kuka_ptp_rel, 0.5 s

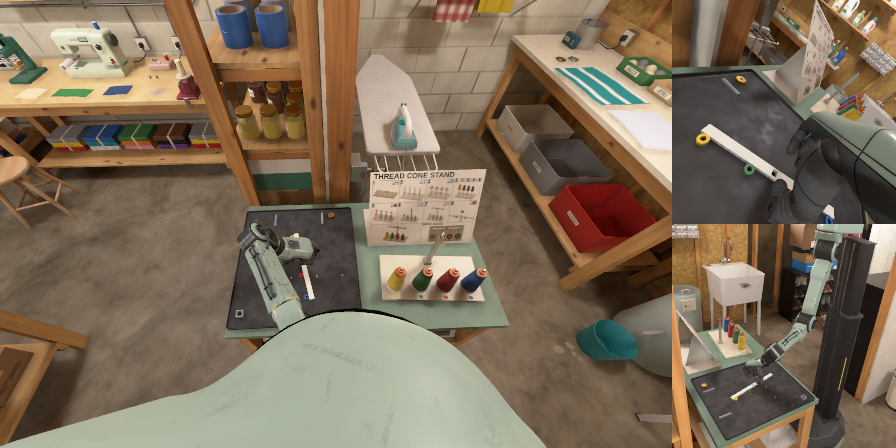R joints -41 18 74 -36 -100 100, 534 235 866, 0 0 -100, 46 -89 0, 28, tips 22 24 129, 22 89 130, 7 52 89, -13 48 80. Torso joints 777. Base. Head 12 54. Camera 102 15 1747, 57 12 -81, 20 -98 0

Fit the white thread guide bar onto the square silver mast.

PTP_REL {A1 -0.74, A2 0.38, A3 -3.85, A4 -1.77, A5 2.19, A6 2.26}
GRIP(22.7)
SET_thumb({thumb_x -0.2, thumb_y 4.4, thumb_z -0.1})
SET_index({index_x -0.1, index_y -4.0, index_z -0.2})
